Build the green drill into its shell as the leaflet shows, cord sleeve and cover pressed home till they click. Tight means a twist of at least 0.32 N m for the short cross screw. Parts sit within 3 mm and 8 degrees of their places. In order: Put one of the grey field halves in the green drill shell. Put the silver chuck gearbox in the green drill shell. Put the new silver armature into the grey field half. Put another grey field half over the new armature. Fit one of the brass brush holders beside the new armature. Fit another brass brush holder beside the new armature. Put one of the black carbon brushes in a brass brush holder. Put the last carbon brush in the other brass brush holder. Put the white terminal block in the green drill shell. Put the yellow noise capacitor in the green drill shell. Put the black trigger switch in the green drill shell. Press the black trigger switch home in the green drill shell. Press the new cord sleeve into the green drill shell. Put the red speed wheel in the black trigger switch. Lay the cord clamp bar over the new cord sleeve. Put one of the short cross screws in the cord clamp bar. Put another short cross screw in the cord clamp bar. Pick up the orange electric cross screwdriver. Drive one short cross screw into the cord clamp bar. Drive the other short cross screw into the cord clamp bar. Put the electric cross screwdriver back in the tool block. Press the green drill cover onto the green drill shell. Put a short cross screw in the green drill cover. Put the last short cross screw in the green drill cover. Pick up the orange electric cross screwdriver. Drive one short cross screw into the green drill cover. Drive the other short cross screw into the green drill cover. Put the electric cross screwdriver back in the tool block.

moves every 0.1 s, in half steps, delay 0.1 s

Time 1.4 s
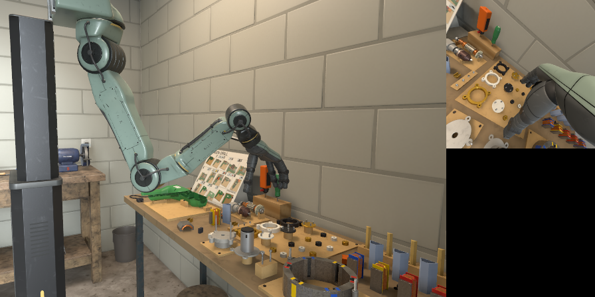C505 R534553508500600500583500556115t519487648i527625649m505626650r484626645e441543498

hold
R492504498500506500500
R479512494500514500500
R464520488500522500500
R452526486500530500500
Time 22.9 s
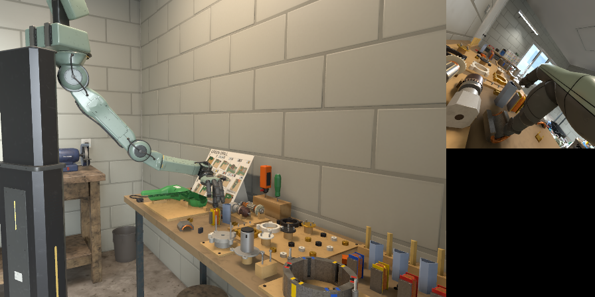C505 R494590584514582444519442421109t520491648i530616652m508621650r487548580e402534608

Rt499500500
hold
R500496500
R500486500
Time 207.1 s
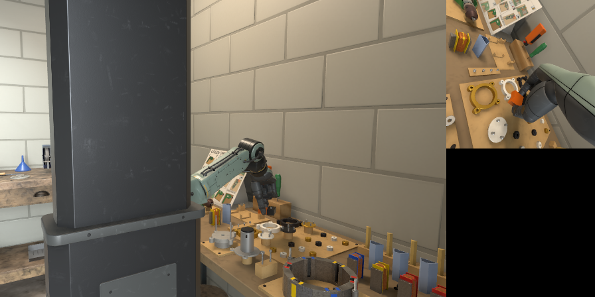C505 R537578531518598497534497594015t520532648i521579650m508554576r487552567e459550451

R414492568502496500500
R414496568502494500500
R414500568
R414502570500496502500
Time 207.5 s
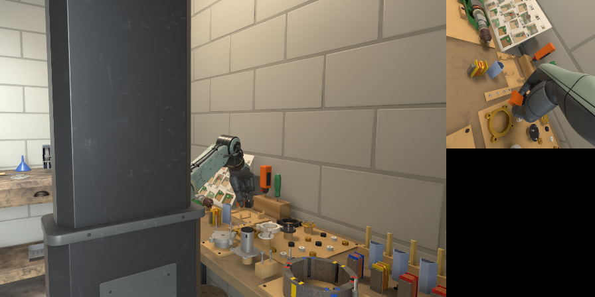C505 R518576546518598498531497595015t520532648i521579650m508554576r487552567e452551455

R414506570
R414510568502496500500
R415514566502494500500
R415518566t503518495
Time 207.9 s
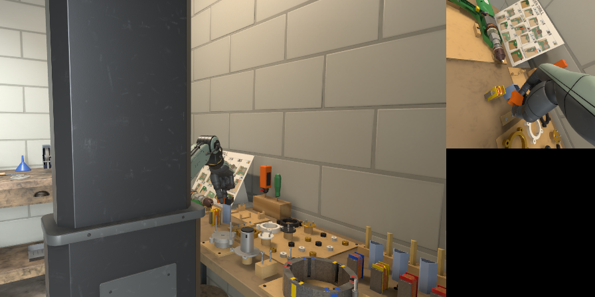C505 R498577562518598498528497596015t520532648i521579650m508554576r487552567e447550461

R417520566502496500500
R417524566
R417524566500496500500
R417524566500494500500
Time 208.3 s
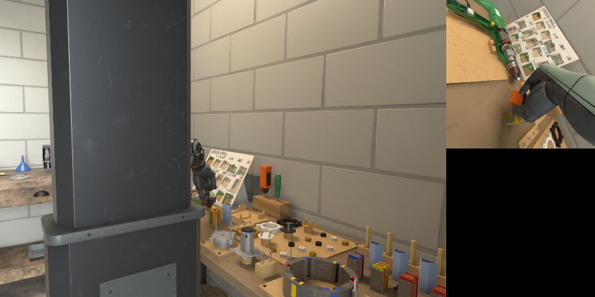C505 R480582577518598498526497597015t521532648i520579650m508554576r487552567e442548468

R417526566
R417526564502496500500
R417524566
R419524567502496500500
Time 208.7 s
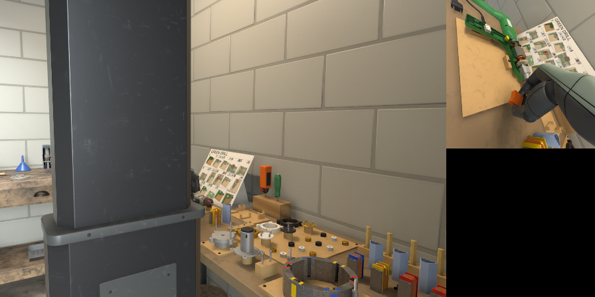C505 R461588592518598498522498597015t521532648i520579650m508554576r487552567e437543478

R421524563502496500500
R429524557502496500500
R451522539
R475520521
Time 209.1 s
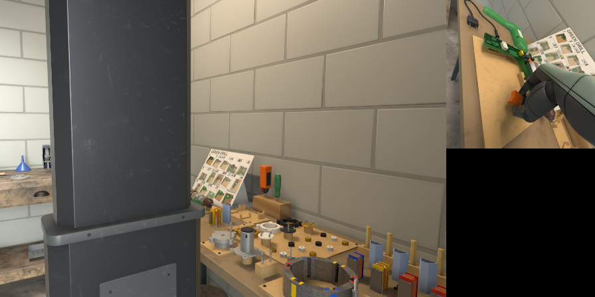C505 R443593606518598499520497598015t521532648i520579650m508554576r487552567e430535490

R492512507
hold
hold
R500500500
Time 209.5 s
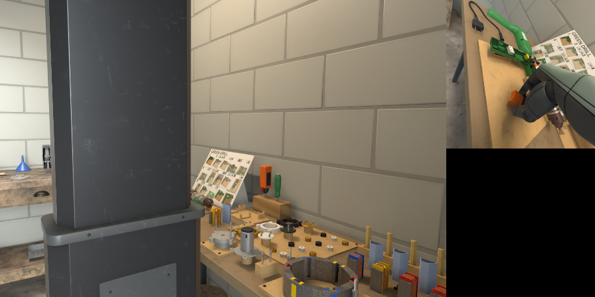C505 R440596608518598499519497598015t521532648i520579650m508554576r487552567e429533492

hold
R500504500
R500506500
R500510500
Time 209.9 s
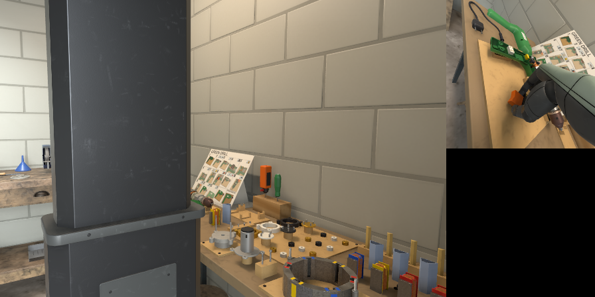C505 R440597608518598500519497598015t521532648i520579650m508554576r487552567e429533492

R500512500500498502500
R500510500
R500508502
Rt501517495
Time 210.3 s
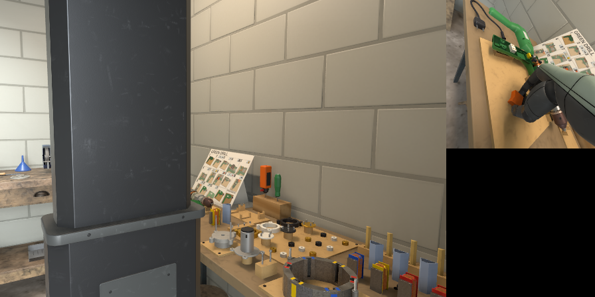C505 R440599608517598500519497598015t521532648i520579650m508554576r487552567e429533493

hold
hold
Rt501513497i502487497
Rt500504499i500496499
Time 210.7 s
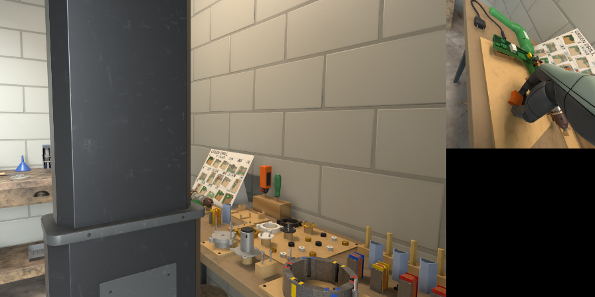C505 R440600609517598500519497598015t520532648i520579650m508554576r487552567e429533493

Rt500499500i500501500
hold
Rt500499500
Ri500501500
Rt500497500i499503500
Rt500494500i499506500m500499504r500498503
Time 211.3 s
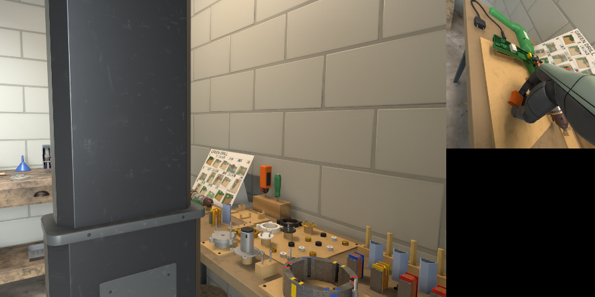C505 R440600609517598500519497598018t520530648i520581650m508554576r487552567e429533493

Rm500498508r500497507
Rt500497500m500498509r500497508
Rm500500508r500498507
Rt499500501m500501506r500499505
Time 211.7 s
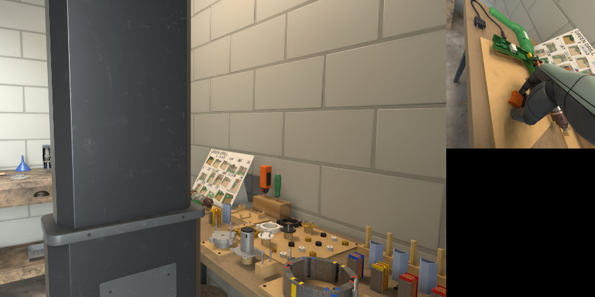C505 R440600609517598500519497598025t520525648i519587650m508551584r487549575e429533493

Rm500500503r500500504
Rm500501502
hold
hold
R500490500e500490498
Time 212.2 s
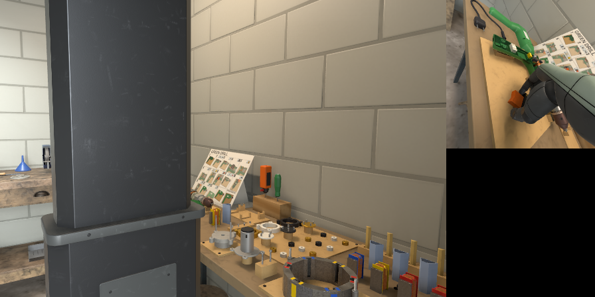C505 R440600609517598500519497598026t519525649i519587650m508552589r487548580e429533493

R500474500e500474498
R500458500e500464498
R500452498e500462498
R500454498e500462498
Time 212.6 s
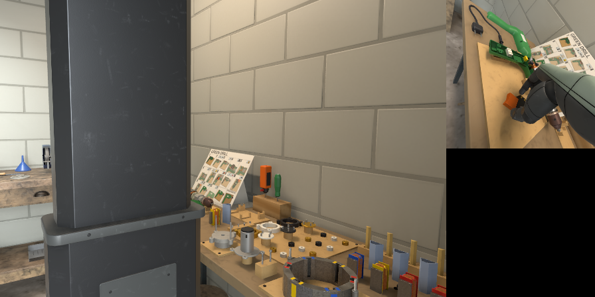C505 R440593609517598500519497598026t519525649i519587650m508552589r487548580e429528493

R500464500e500460500
R500480500e500464502
hold
hold
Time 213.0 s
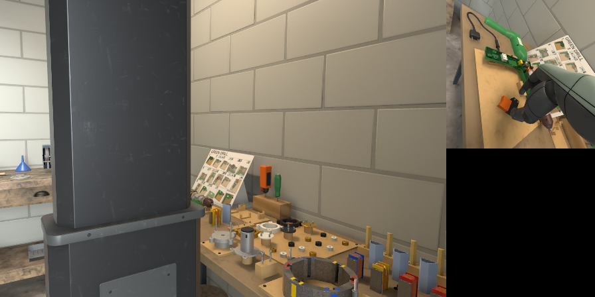C505 R440586609517598500519497598026t519525649i519587650m508552589r487548580e429520493

hold
hold
hold
R509496488500506500500t500504500i500497500
R520494472500512500500t500505499
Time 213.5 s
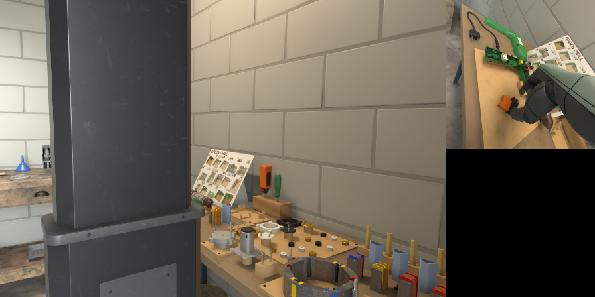C505 R440586609517598500519497598026t519525649i519587650m508552589r487548580e429520493

R539492451500522500500t501510498i501491499m500500498r500500497
R553490431500530500500t500501500i500498500m500500501r499500500
R559488420500532500500t500504499i500495499m499500500r500500499
R562488419500534498500t500497501i500502501m500500502r500500502
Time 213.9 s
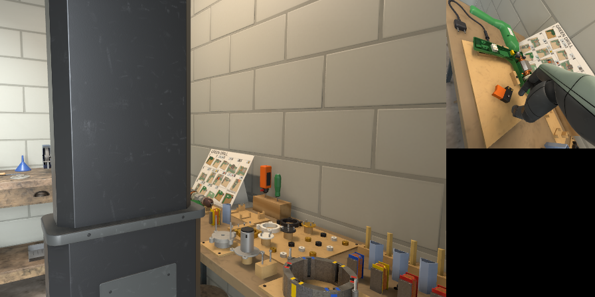C505 R448585598517599497534497594015t520532648i520581650m508552588r487549578e431526484

R564488419498536498500m500500501
R564488417498536500500
R564488417498536500500t500498500
R564488417498536500500
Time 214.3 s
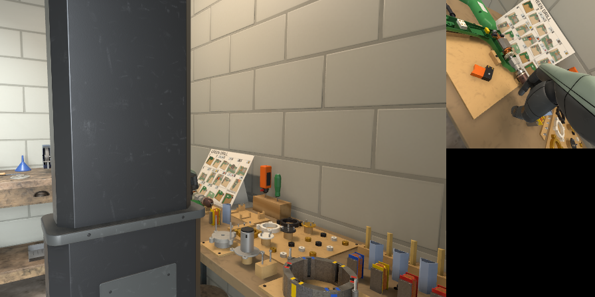C505 R461582580515599494557496582019t520530649i520583650m508552590r487548580e433534471

R566488418498536500500
R564488417496536499500
R564488417496536499500
R564488419498534498500
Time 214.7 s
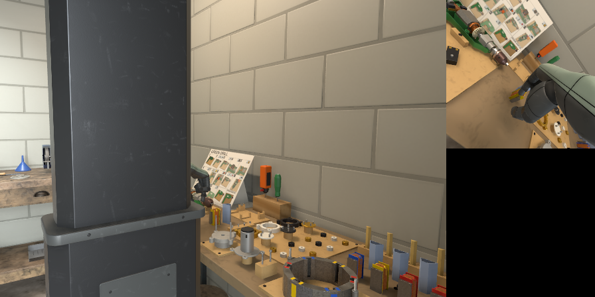C505 R475579562513599490577497563020t520529649i520583651m508552590r487549580e435538461

R564488417498534498500
R566486418498536500500
R566486420498536500500
R564488417496536499500
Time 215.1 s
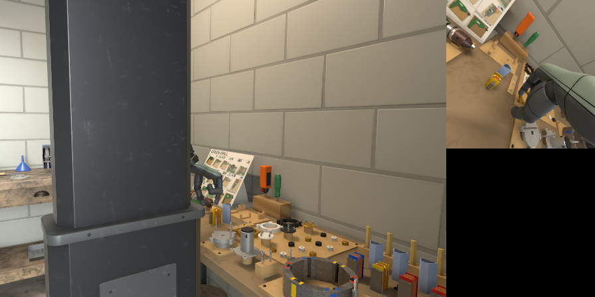C505 R490576543510599487591496541020t520529649i520583651m508552590r487549580e437540454

R564488417496536499500
R564488417498536500500
R564488417498536498500
R566488418498534498500
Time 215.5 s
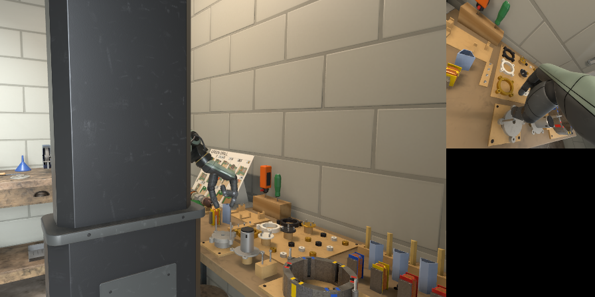C505 R503573525505599484599497515020t520529649i520583651m508552590r487549580e439541449

R563488421498534500500
R559488424498532500500
R546490444498524500500
R528494465498516500500
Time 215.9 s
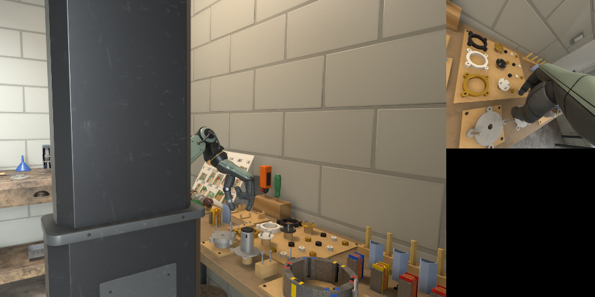C505 R517571507501599484599497489020t520529649i520583651m508552590r487549580e442541447

R513496484
hold
R500500500
hold
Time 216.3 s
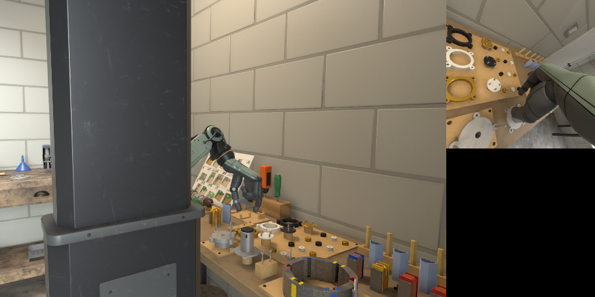C505 R521570503500599483598497482020t520529649i520583651m508552590r487549580e444541447

hold
B503500500
B509500500
B515500500
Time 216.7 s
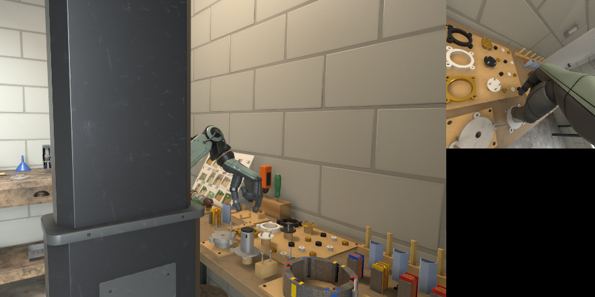C505 R520570503500599483598497482020t520529649i520583651m508552590r487549580e443541447

B522500499
B528500499
B534500499
B539500500
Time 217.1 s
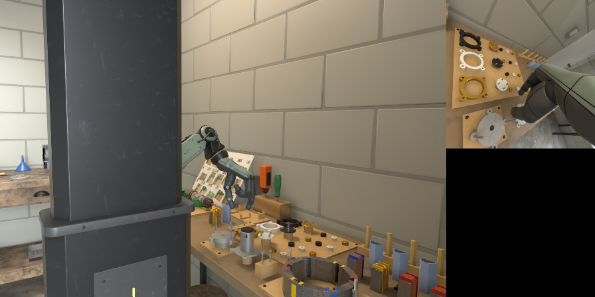C505 R514570512500599483598497482020t520529649i520583651m508552590r487549580e438541454

B544500500
B548500499
B552500499
B556500499
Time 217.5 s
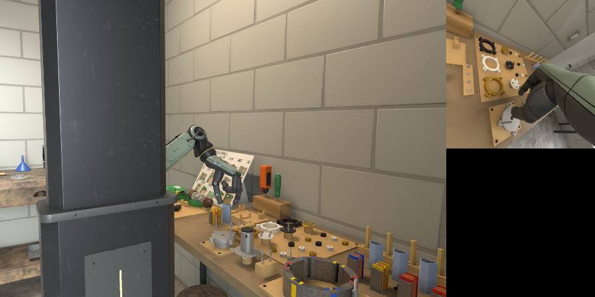C505 R503570528500599483598497482020t520529649i520583651m508552590r487549580e427541470

B559500499
B561500499
B562500499
B563500499
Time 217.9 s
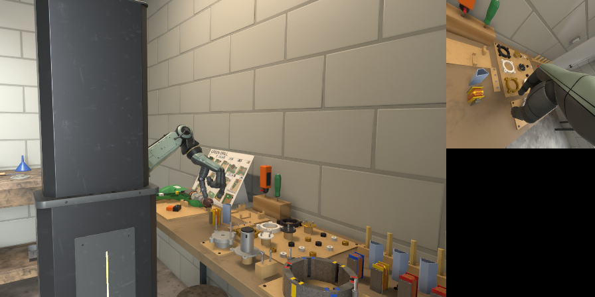C505 R488570550500598483598497482020t520529649i520583651m508552590r487549580e413541491

B563500499
B563500499
B562500499
B560500499
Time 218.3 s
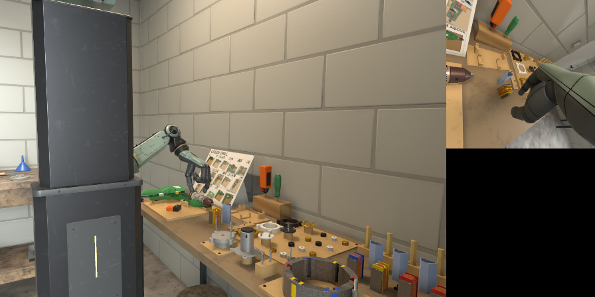C505 R472570573500598483598497481020t520529649i520583651m508552590r487549580e397541515

B558500499
B555500499
B551500499
B547500499
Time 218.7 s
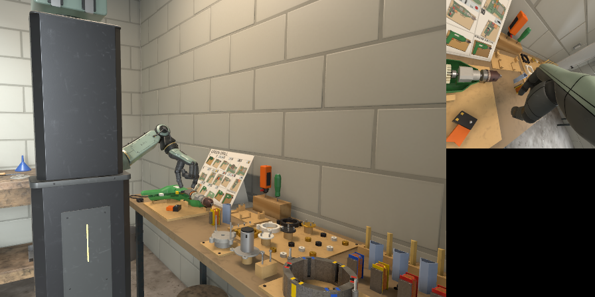C505 R458570594500598483598497481020t520529649i520583651m508552590r487549580e382541536

B543500499
B538500500
B532500500
B526500500
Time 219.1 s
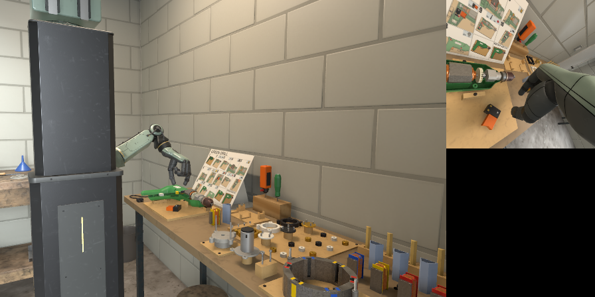C505 R448570609500598482598497481020t520529649i520583651m508552590r487549580e371541552

B520500500
B514500500
B508500500
hold
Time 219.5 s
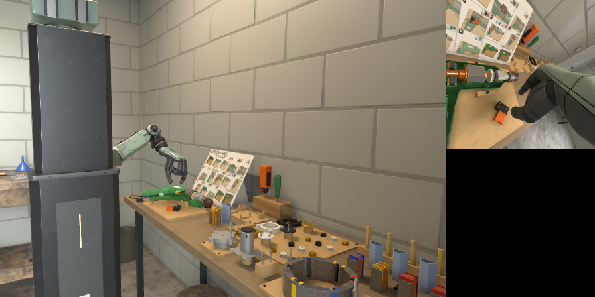C505 R444570616500598482598497481020t520529649i520583651m508552590r487549580e366541560

hold
hold
hold
hold
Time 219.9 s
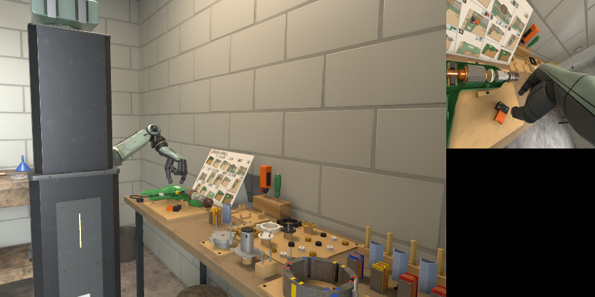C505 R444570615500598483598497481020t520529649i520583651m508552590r487549580e366541561

R504500499
R511500496
R513500495
R511500494500502500500
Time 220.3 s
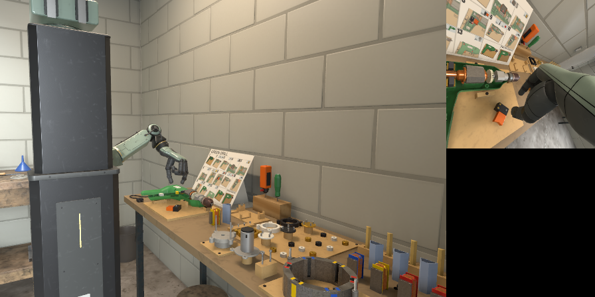C505 R445570615500598483598497481020t520529649i520583651m508552590r487549580e366541561

R507500497
hold
hold
hold
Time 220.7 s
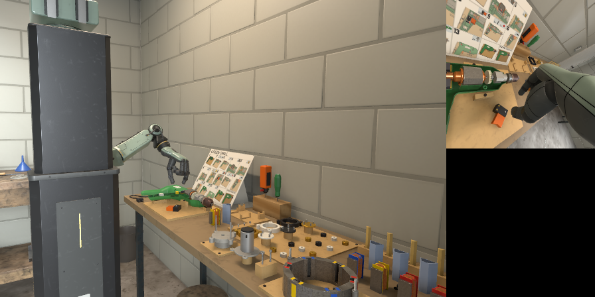C505 R446570615500598483598497480020t520529649i520583651m508552590r487549580e367541561

hold
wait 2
R500514500
R500530498
R501552496498502500500
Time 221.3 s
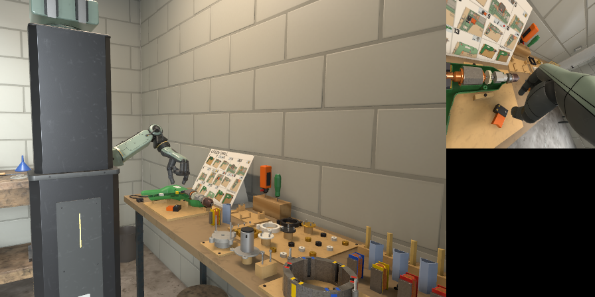C505 R446571615500598483598497480020t520529649i520583651m508552590r487549580e367541561

R503568496
R502576498500502500500
R500576498
R500566498500502498500
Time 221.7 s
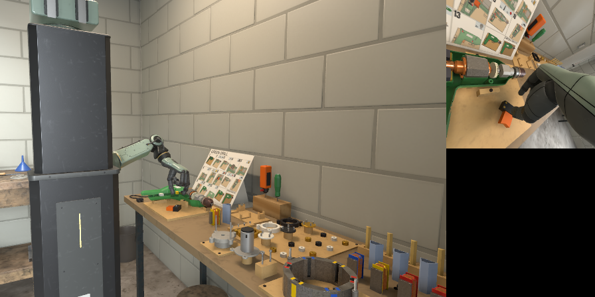C505 R447585614499598482598497479020t520529649i520583651m508552590r487549580e365541559

R500550498
R500534500
R498524500
R500512500
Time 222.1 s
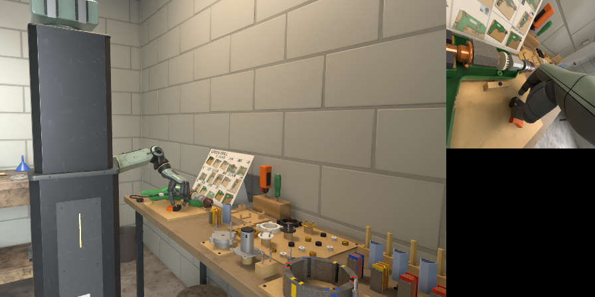C505 R447597614500598481597496478020t520529649i520583651m508552590r487549580e365542558

hold
hold
hold
hold
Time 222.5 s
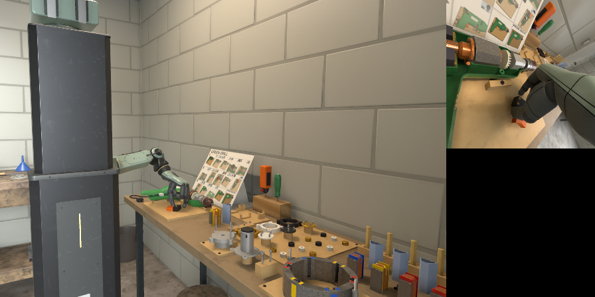C505 R447598614500598482597496478020t520529649i520583651m508552590r487549580e365542558

Rt500503500i500494499
Rt500505500i501493500
hold
Rt500504500i501495500
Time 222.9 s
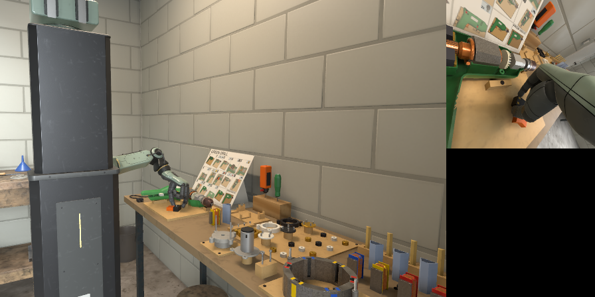C505 R447598614500598482597496478014t520532649i521578650m508552590r487549580e365542558

Rt499504500i500494500
Rt499500500i500497499
Rt501507498i501492497m500500498r500500498
Rt502515496i502485495m500499496r500500496
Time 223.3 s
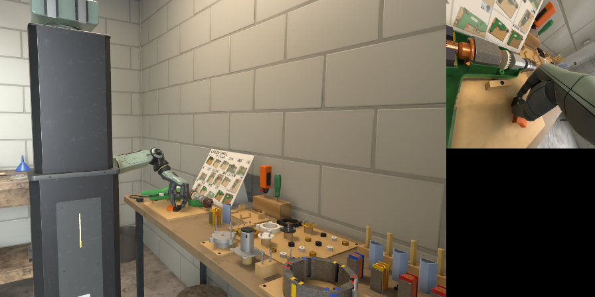C505 R447598614500598482597496478012t519533649i521575650m508552590r487549580e365542558

Rt503520494i503482494
Rt502519495m500500496r500500496
Rm500500496r500500497
Rt502519495m500500496r500500497
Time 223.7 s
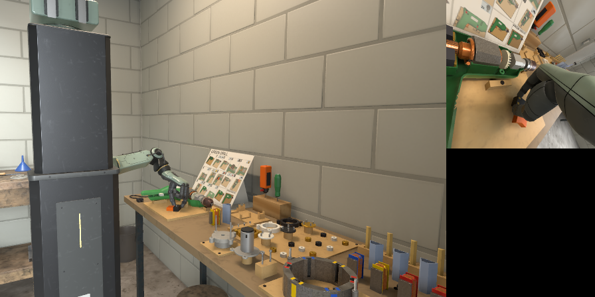C505 R447598614500598482597496478010t520534648i521574650m508552585r487549575e365542558

Rm500500496r500501497
hold
Rm500500496r500501497
R498492500500498500500
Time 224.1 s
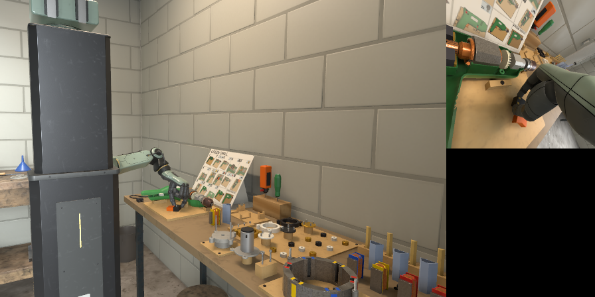C505 R447598614500598482597496478010t520534648i522574650m508552580r487550572e365542558

R498478502500494500500m500501497r500501497
R494472507500486500500
R491474514500474500500
R488478518500466500500m500501499r500501499
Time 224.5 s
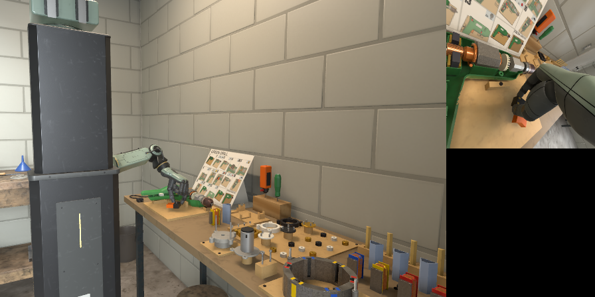C505 R446594615501598482599496486010t520534648i522574650m508553577r486551568e364542557

R488480518500464500500
R488482518500464500500
R488482518500464500500
R488482516500464500500
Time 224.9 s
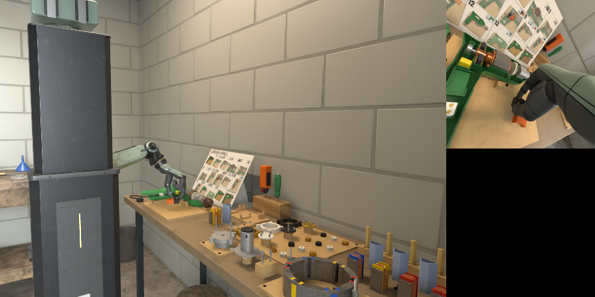C505 R444590619506598482599496514010t520534648i522574650m508554576r486551568e360543552

R488482516502464502500
R488482516502464502500
R490482518500464500500
R488484518500464500500
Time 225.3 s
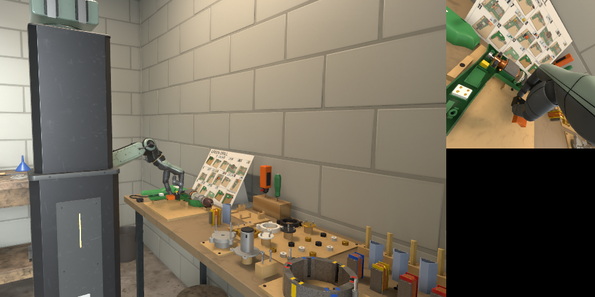C505 R441586623510598485591497541010t520534648i522574650m508554576r486552568e358543548

R488486516502462500500
R488488516502462500500
R488488516500464500500
R488490518500464500500
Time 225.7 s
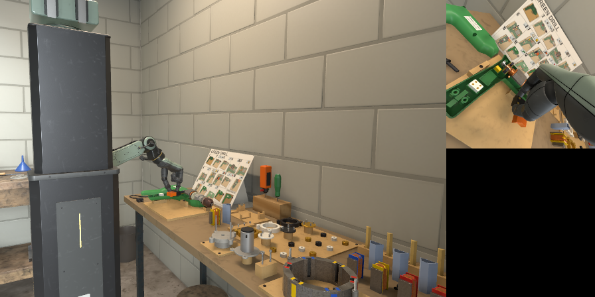C505 R439583627515598488576496565010t520534648i522574650m508554576r486552568e356544546

R490490518500464500500
R488492516500464500500
R488494516502464502500
R488496516502464502500
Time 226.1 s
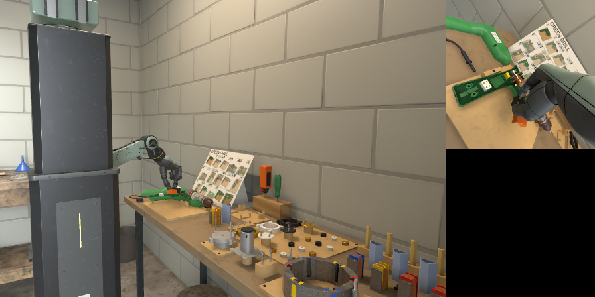C505 R436581631517598493554497584010t520534648i522574650m508554576r486552568e357544546

R490496516500464500500
R490498516500464500500
R490500516500464500500
R488502516500464502500
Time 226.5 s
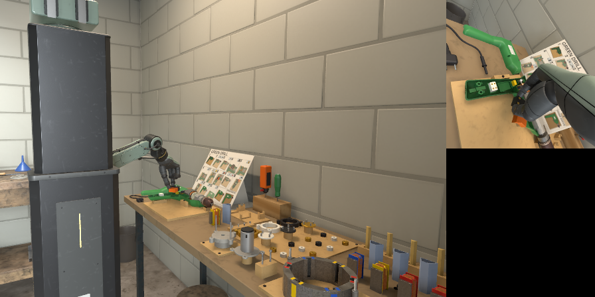C505 R434580635519598498529497596010t520534648i522574650m508554576r486552568e359543547

R488502516500464502500
R490502516502464500500
R490506516500464500500
R490506516500464500500
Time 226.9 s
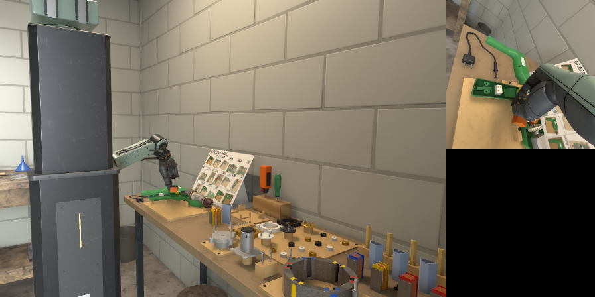C505 R432581639518598503501497600010t520534648i522574650m508554576r486552568e363543550

R490506516500464502500
R490506516500464502500
R490506516500464502500
R490504516500464500500
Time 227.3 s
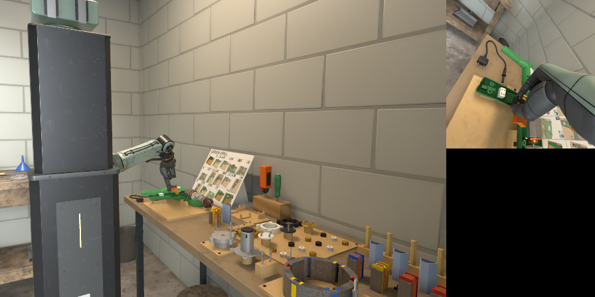C505 R430582643517598508473497596010t520534648i522574650m508554576r486552568e368542555

R490504516500464500500
R491510514500470502500t503519494
R494518511502478502500
R495516505502488500500
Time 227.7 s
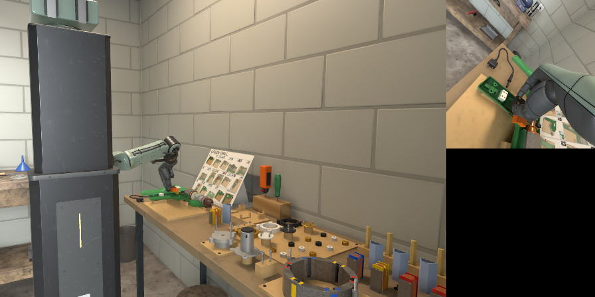C505 R427584646514598512450497587010t520535648i522574650m508554576r486552568e374540560

R500506502500496500500
hold
hold
hold
hold
